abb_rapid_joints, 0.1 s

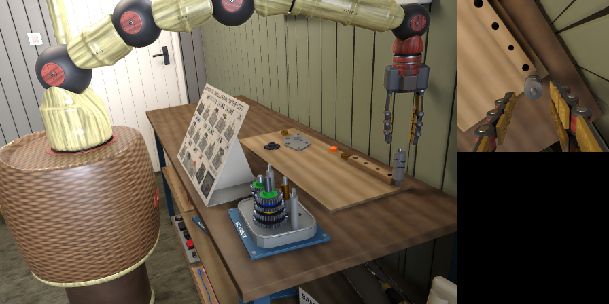R joints 3 65 9 34 0 72 101, 872 -42 157, 0 0 -100, 97 -25 0, 46. Torso joints 252. Base. Camera 428 -911 494, -1 93 -36, 99 -3 -10
MoveAbsJ [3.1,64.6,8.6,34.1,0.4,72.2,101.5], vmax, fine, tool0;
g_MoveTo 45.6;
Set_torso [252.4];
Set_base [0.0,0.0,0.0];

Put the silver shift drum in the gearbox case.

MoveAbsJ [3.1,65.9,8.6,33.5,0.4,71.6,101.4], vmax, fine, tool0;
Set_base [0.1,0.0,0.0];
